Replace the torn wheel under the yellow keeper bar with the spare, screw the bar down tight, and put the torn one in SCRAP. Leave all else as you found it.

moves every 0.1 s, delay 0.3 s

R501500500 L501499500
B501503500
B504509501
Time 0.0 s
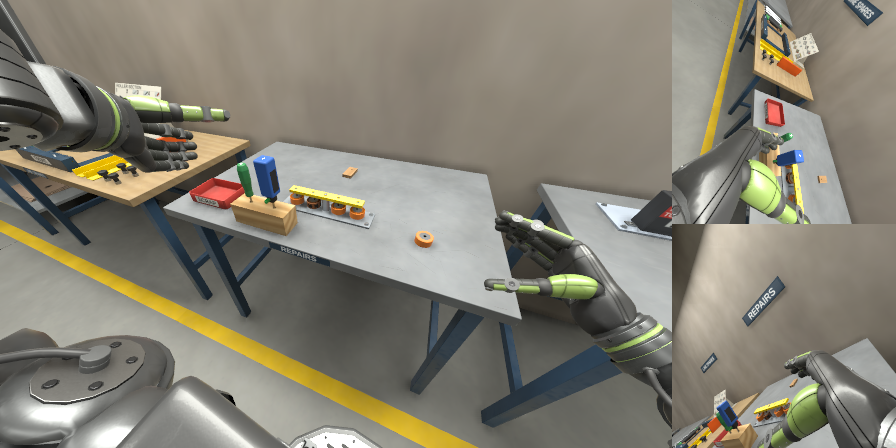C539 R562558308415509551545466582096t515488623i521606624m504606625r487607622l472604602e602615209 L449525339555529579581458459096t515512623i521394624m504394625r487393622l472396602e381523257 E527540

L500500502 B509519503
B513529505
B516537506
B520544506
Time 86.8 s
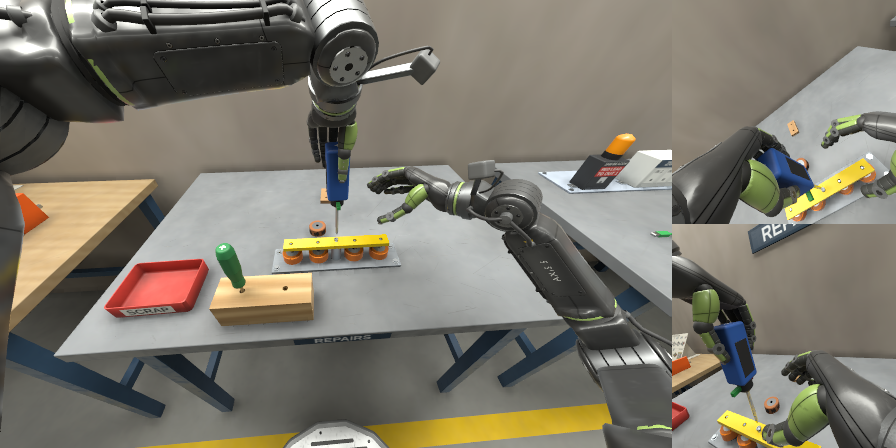C541 R521564347418557509486466593073t515503625i521591626m504591625r488591622l472592608e609593279 L503547347501600500509500400036t516478624i521427626m504427625r488428622l473431609e433505291 E496541

R475497502502500501500
R479498502
R485499501
R491499500t500505500i500495500m500494500r500495500l500495501
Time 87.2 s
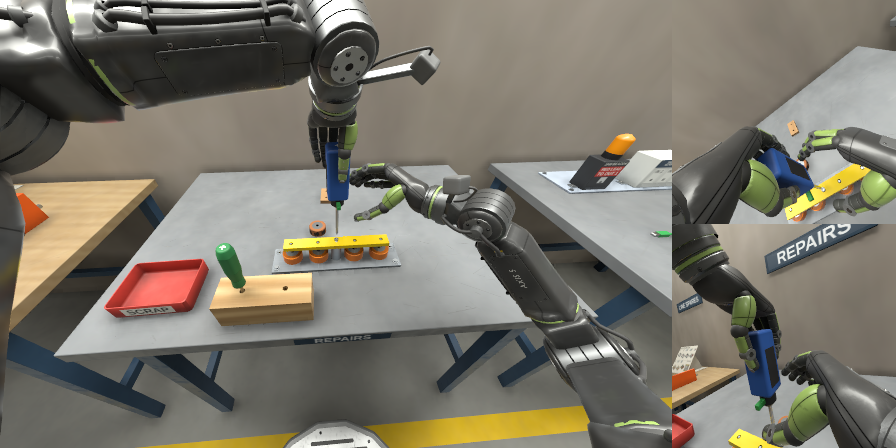C541 R510561346415551514487455588073t515503625i521591626m504591625r488591622l472592608e601597283 L503547347501600500509500400036t515478624i521427626m504427625r488428622l473431609e434505291 E496541

R495499500t500511500i500489500m500488500r500489500l500488501
R496499499t500511500i500489500m500488500r500489500l500487501
R497499499t500510500i500489500m500490500r500489500l500496500
Rt500510499i500497500m500501500r500498500l500501500
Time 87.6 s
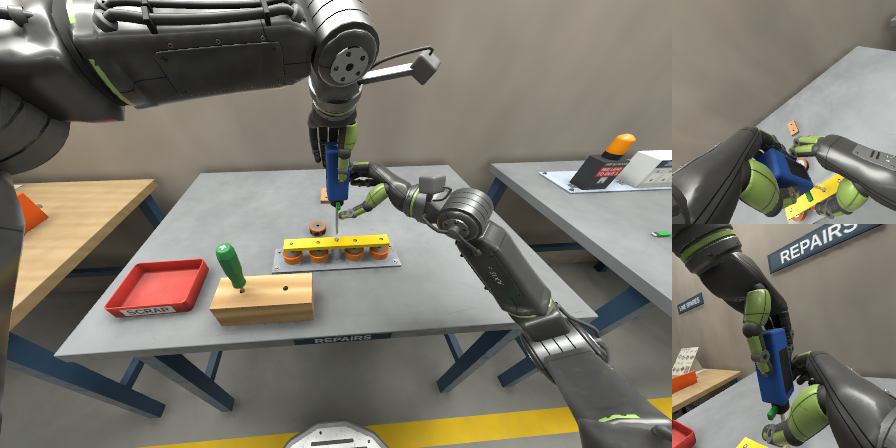C541 R503561347415551514488455588071t515504625i521590626m504590625r488591622l472591609e596599287 L503547347501600500509500400036t515478624i521428626m504427625r488428622l473431609e434505291 E496541

Rt501524496i500490499m500499499
Rt502535492i500485498m500497498
Rt502526494i500485498m500495499
Rt502525493i500478496m500490499r500493500l500493500
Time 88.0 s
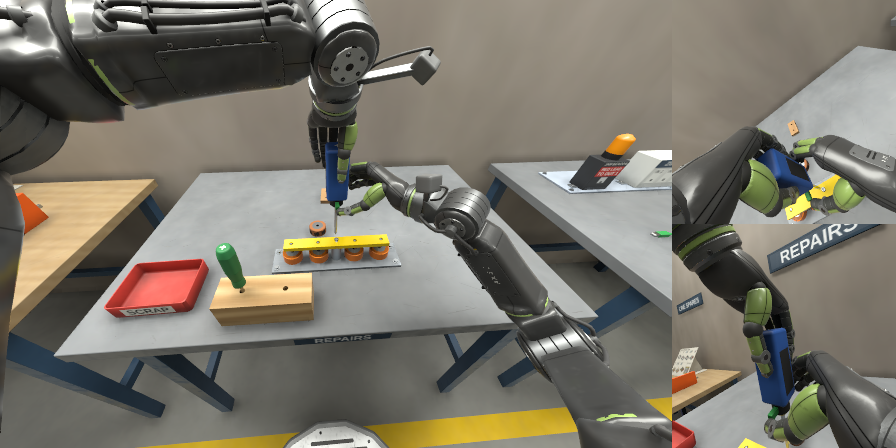C541 R503561347415551514488455588054t515510625i520582626m504577625r488578622l472582609e595599287 L503547347501600500509500400036t514479624i521428626m504427625r488428622l473431609e434505291 E496541

Rt501520495i500480497r500491500l500491500
Rt500516496i501483498m500493499
Rt499511498i501487499m500496500
Rt499507499i501491500m500498500 Lt503465488i500519495
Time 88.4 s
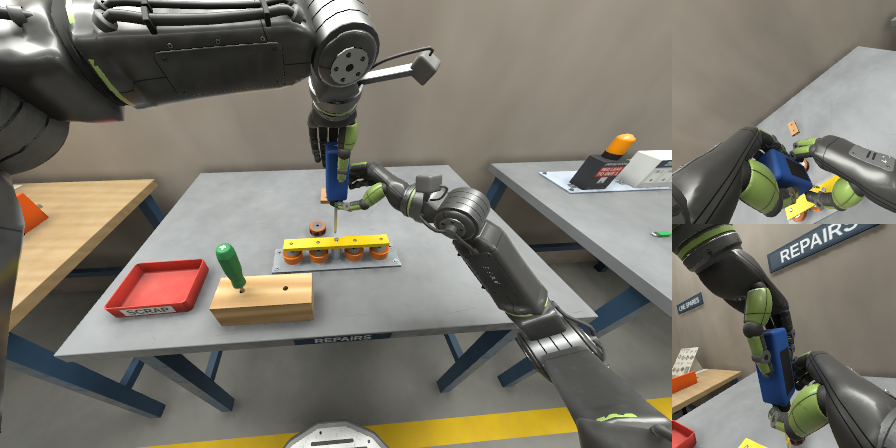C541 R502561347415551514488455589040t516523623i520581625m504576624r488579622l472581610e595599287 L503547347501600501509501400036t514479624i521428626m504427625r488428622l473431609e434505291 E496541

Rt500503500i500497500m500499500r500501500l500501500
Rt500500499i500501500m500501500r500503500l500503500
Rt500498500i500503500m500503500r500505500l500505500
Rt500496500i500505500m500505500r500507500l500506500
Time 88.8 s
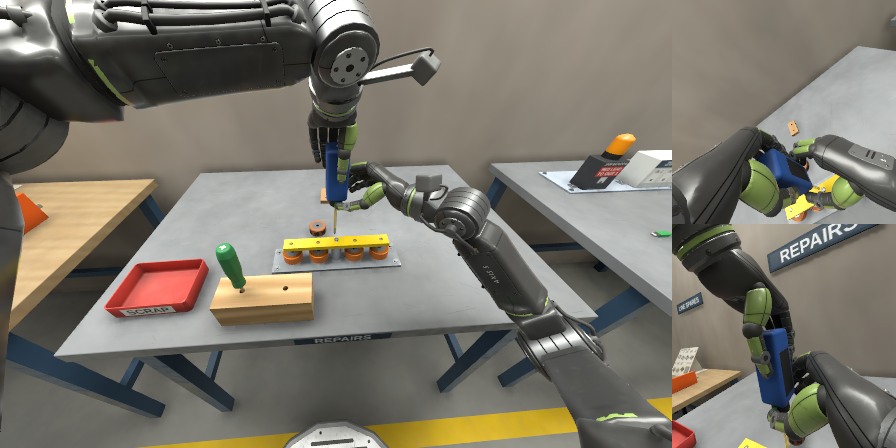C541 R503561347415551514488455589041t517521624i520580626m504574625r488571622l472573609e595599287 L503547346501600501509501400036t514479624i521428626m504427625r488428622l473431609e434505291 E496541

Rt499481501i500515500m500516500r500515500l500517499
Ri501517499m500513500r500514500
Rt499487500i502515498r500512499
Rt499497499i502508498r500505499l501502499
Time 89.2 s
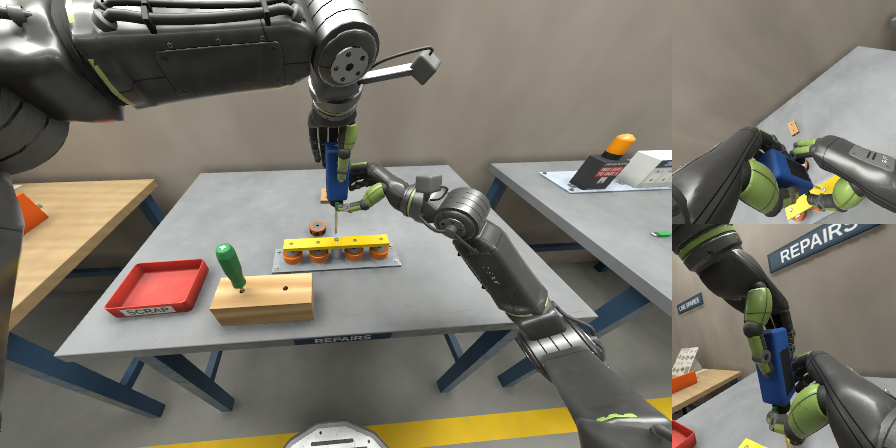C541 R502561347415551514488455588049t517518624i520585626m504579625r488578622l472579610e595599287 L503547347501600500509500400036t514479624i521428626m504427625r488428622l473431609e434505291 E496541

hold
R500498499i501501500
R504498498i501499501e502501498 Lt504465488
R509498497i501498501e506500495
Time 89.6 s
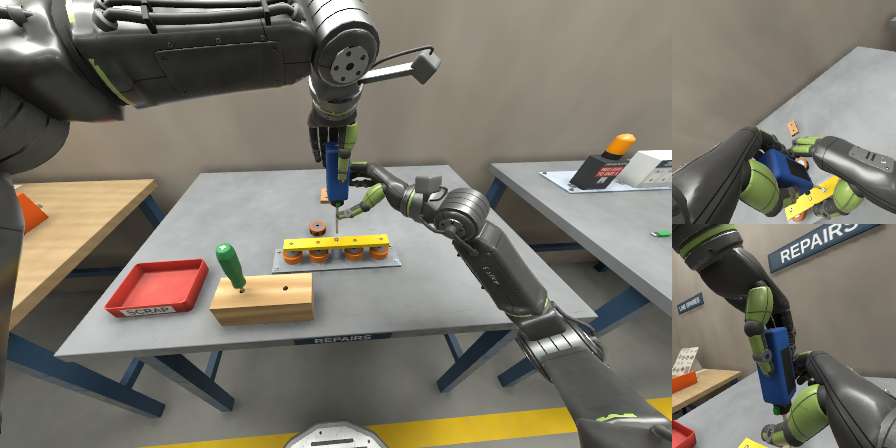C541 R502562347415551514488455588078t516503624i521602624m504590625r488591621l473591609e595599287 L503547347501600500509500400036t514479624i521428626m504427625r488428622l473431609e434505291 E496541

R517499495i500496501e515497490
R525500495499500499500i499493500e522494486
R530503497496500498500i499491500
R531505500493500497500
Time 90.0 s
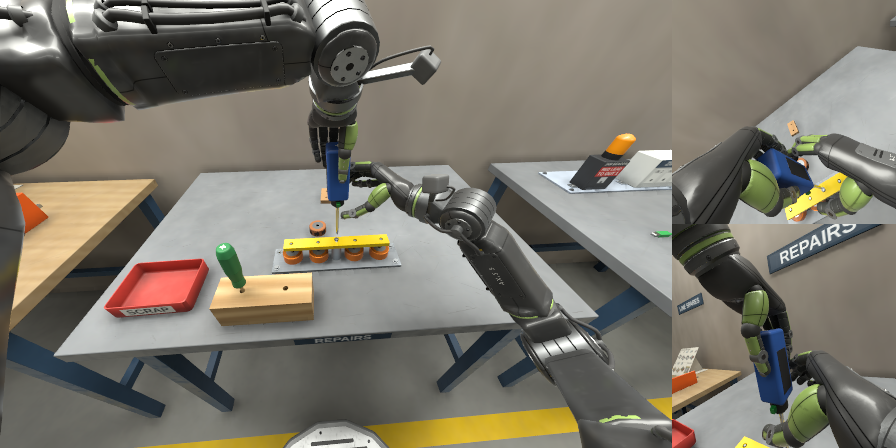C541 R505561347415551514488455588077t515503624i522601625m504590625r488591621l473590609e596599286 L503547347501600500509500400036t515479624i521428626m504427625r488428622l473431609e434505291 E496541

R530509504489501495500
R529512507486502494500
R528514509484502493500
R527515509483502493500
